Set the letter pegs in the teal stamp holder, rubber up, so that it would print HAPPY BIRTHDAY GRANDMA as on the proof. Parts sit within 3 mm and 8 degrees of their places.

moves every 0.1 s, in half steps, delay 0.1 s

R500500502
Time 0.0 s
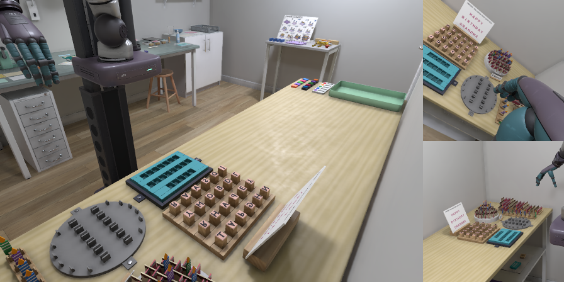C531 R402545398500600500576500435096t515488623i521606624m504606625r487607622l472604602e400450486

Rm500498500
Ri498500500m500481499r500489501l500498501
Ri496500500m500456485r500458494l502476507
Ri495500500m502445462r502437467l506446496
Rm502460457r503450448l507440468
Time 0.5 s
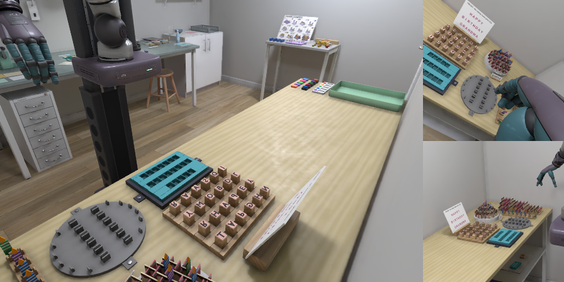C531 R402546398500600500576500435080t515488623i517606624m504560608r488561613l474575609e400450486

Ri498500500m502483470l505463455
Rr501497480l501490465
Rm500499494l500500486
Rt500501500i500499500m500500495r500501495l500501494
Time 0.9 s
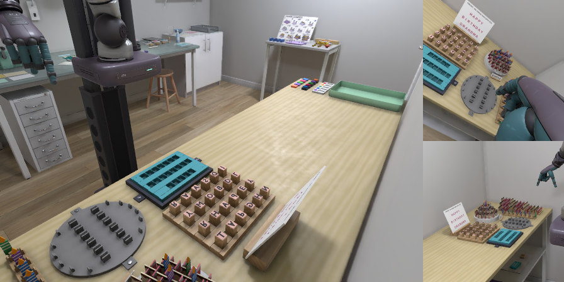C531 R402546398500600500576500435071t515488623i515605624m506543578r490539570l478538563e400450486

R504500498t500512501i500489501
R512502497t500515501i500487501
R529506490t500515501i500485501
R549512484t500513500i500486500
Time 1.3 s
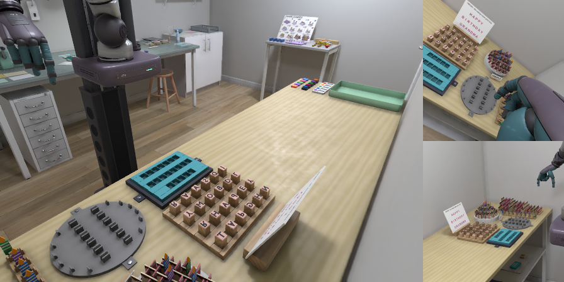C531 R404546397500600500576500435050t515502624i515591625m506543574r490540566l479539560e400450486

R572520474t500513500i500487500
R593526465t500513500i500488500
R605530460t500511500i500488500
R614532459498498500500t500509500i500489500
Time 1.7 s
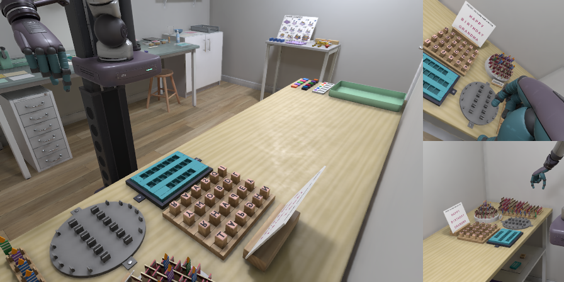C531 R416549392500600501576500435029t515516624i515576625m506543574r490540566l479539560e401451483

R616532457t500509500i500495500
R616534459t500502500i500496500
R616536459t500503500i499498500
R614538459t500503499i500495499
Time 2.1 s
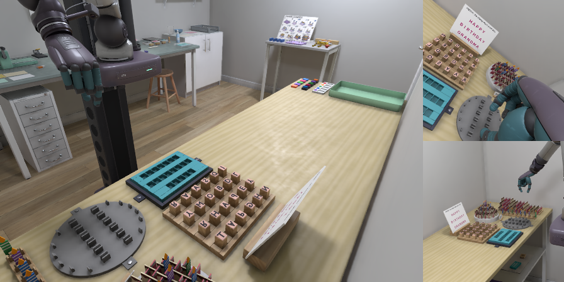C531 R436556384500600500577500436017t515524625i516568625m506543574r490540566l479539560e405454474

R616538459500498500500t501512497i501488497m500500497r500500497l500500498
R614540459t500504499i500496499m500501500r500500499l500500499
R614542459t500507499i500494499m500500498r500500498l501500498
R612544459t499495502i499507502m500500502r500500502l501500501
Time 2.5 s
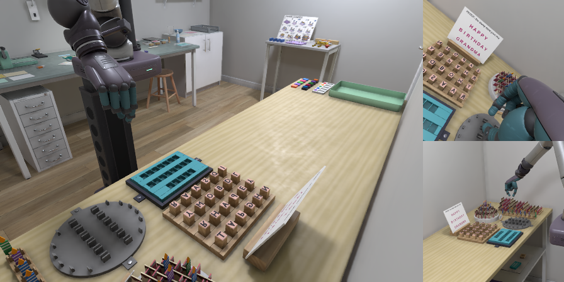C531 R457563377499600501577501437006t516532623i516561624m506544573r490540565l478539558e413460463

R610548458
R607550460
R607554462498498498500
R605558462t500499500
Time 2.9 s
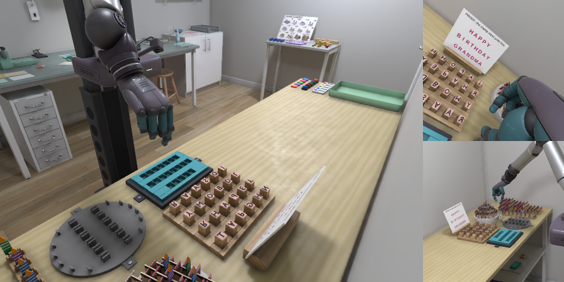C531 R476572369499600501577501437012t515527625i515566626m506543574r490540566l479539559e424469453

R603564462
R599570464
R593576467
R581584470498500500500
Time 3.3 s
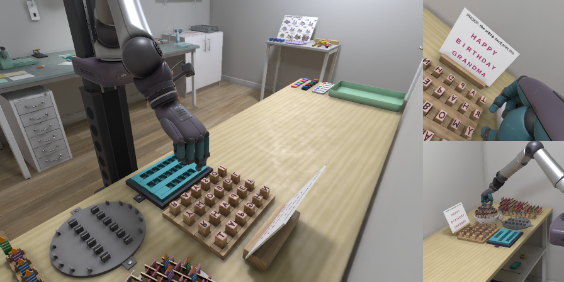C531 R494583362500600501578501437013t515527625i515567626m506543574r490540566l479539559e436483445

R564584477
R545580485e540580477
R525564492e525560484
R510546497e515540489
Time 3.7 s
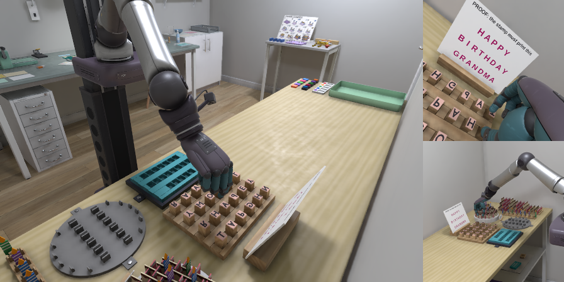C531 R505598358500600500578501438013t515527625i515567626m506543574r490540566l479539559e445498439

R502526498
hold
hold
hold
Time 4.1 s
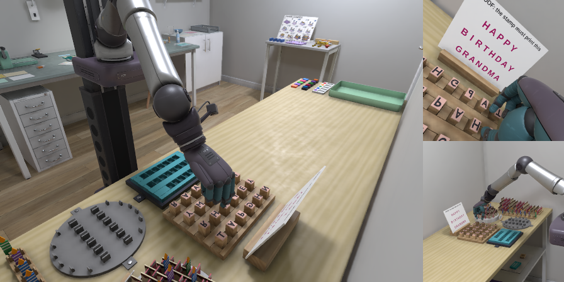C531 R506603357500600500578500437013t515527625i515567626m506543574r490540566l479539559e447504438

hold
hold
R498496504500498500500
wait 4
R498502502
R496508502
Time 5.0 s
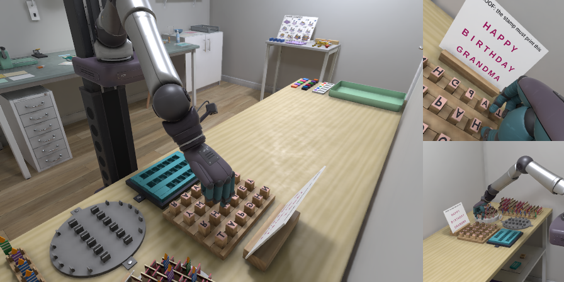C531 R506603357500600500579500438013t515527625i515567626m506543574r490540566l479539559e447503437

R496520502
R496530502
R498540502
R498546500
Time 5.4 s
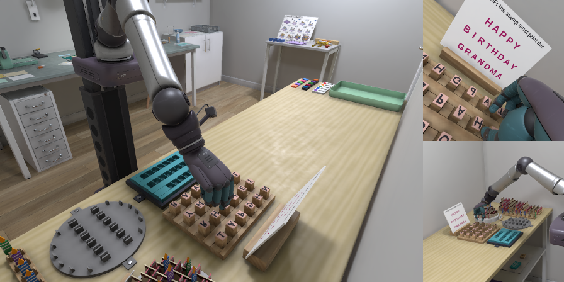C531 R506607357500600500579500438013t515527625i515567626m506543574r490540566l479539559e447506436

R500546502
R500542502500502498500
R500530502
R498518502
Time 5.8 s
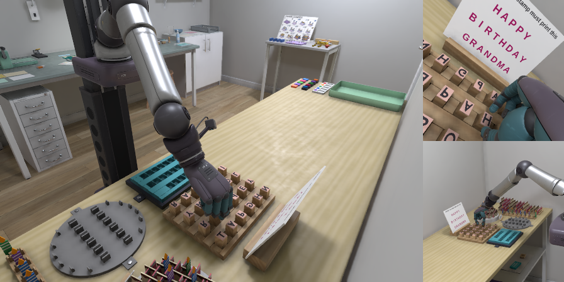C531 R506614357500600500578500438013t515527625i515567626m506543574r490540566l479539559e447511434

R498508502498500500500
hold
hold
hold
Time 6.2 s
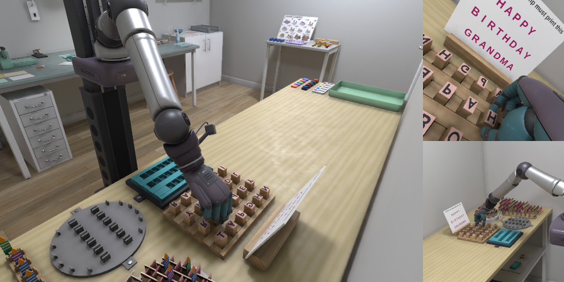C531 R506617357500600500578500438013t515527625i515567626m506543574r490540566l479539559e446512434

Rt500506500i500495500
hold
Rt500506500i500494500
Rt501507498i501492498r500500499
Rt503523491i504477490m500500497r500500497l500500498
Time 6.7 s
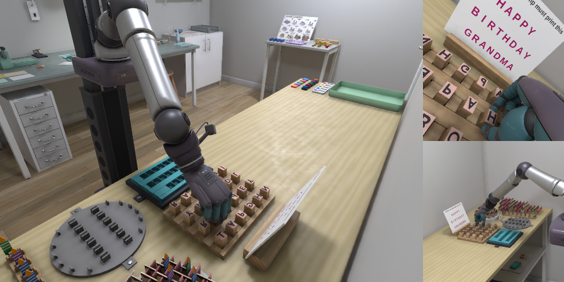C531 R506617357500600499578499438007t515531625i515563626m506543574r490540566l479539559e446512434

Rt504536482i507464481
R498496502t505540479i508462478m500500497r500500497l500500497
R498486502m500500497r500500497
R498470502m500500497r500500497l501501498
R498452502m500500497r500500497l501501498
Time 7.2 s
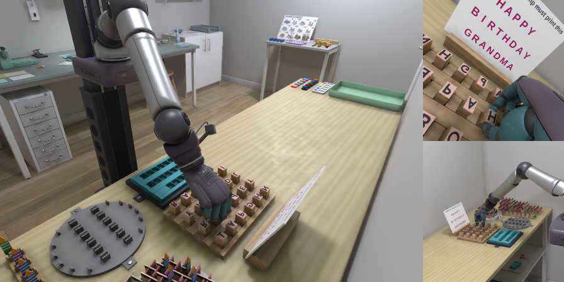C531 R506616357500600500578499438005t515532624i516562625m506544571r490540562l479539556e446512434

R496440504m500500497r500500497l500501498
R487440515
R472450528t506538480m500500497r500501497l500500498
R448470548
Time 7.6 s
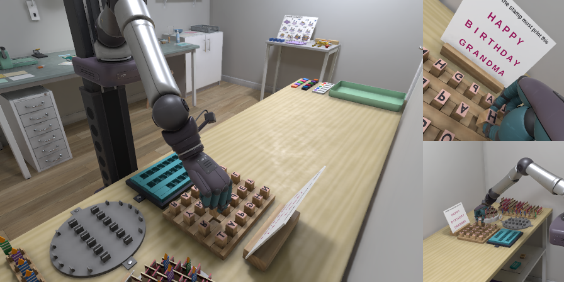C531 R505607358500600499578499437005t515533624i516562625m506544567r491540559l479540554e445505436

R429486565m500500497l500501498
R414496580
R409498589m500501498r499501499l500501499
R407498591
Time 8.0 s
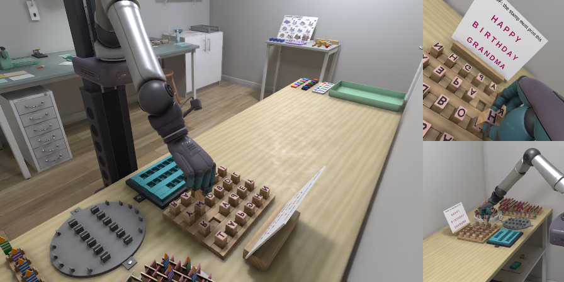C531 R493604370501600499578499437005t515533624i516562625m506544563r491541557l478541552e430489437

R409500587
R422502574r500502499
R439504557
R463506537
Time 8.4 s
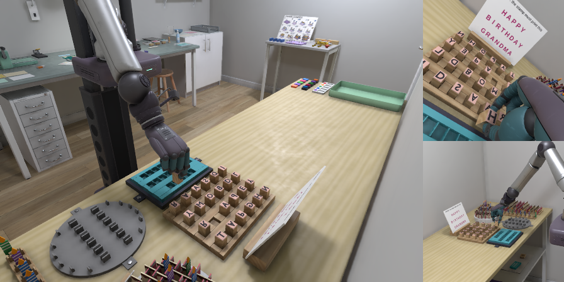C531 R479604383501600499578499437006t515533624i516562625m506545563r490542556l478542551e415484437

R480506521
R491504509502500500500
hold
hold
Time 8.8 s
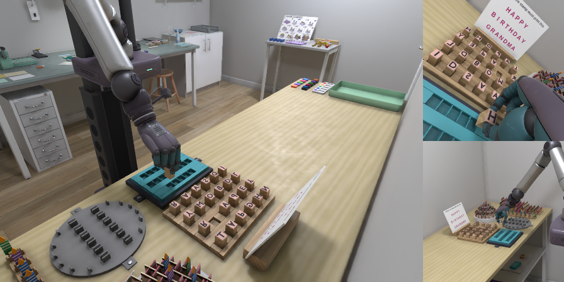C531 R474605388500600500578499438006t515533624i516562625m506545563r490543555l478542551e408484437

hold
R500510502500502500500
R500520502498504500500
R500532502
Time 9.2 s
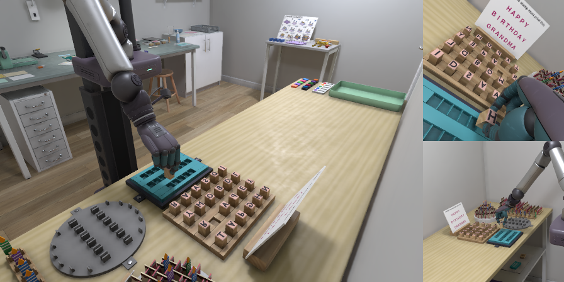C531 R474606388500600500577500437006t515533624i516562625m506545563r490543555l478542551e408485436

R500534502498504498500
R498532500
R498526502
R498524502
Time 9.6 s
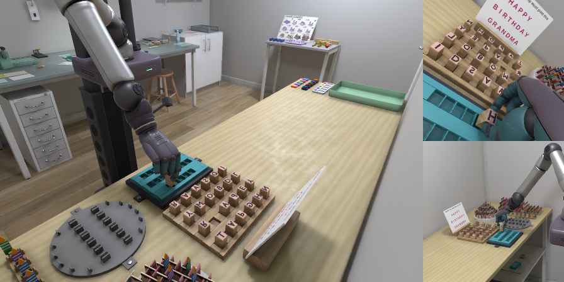C531 R474612388501600499576499435006t515533624i516562625m506545563r490543555l478542551e405491432

R500522502
R500524502
R500524502
R500522502
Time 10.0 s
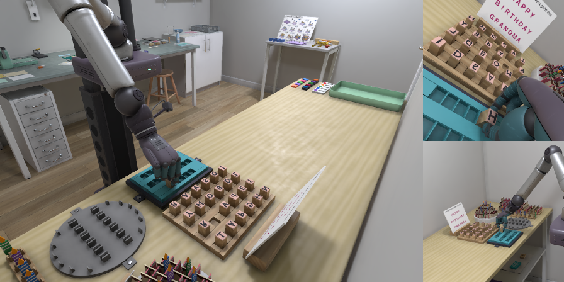C531 R474616388501600499576498435006t515533624i516562625m506545563r490543555l478542551e404494430

hold
hold
hold
R498504502t503521492i503479492
R498498502t500501500i500500501
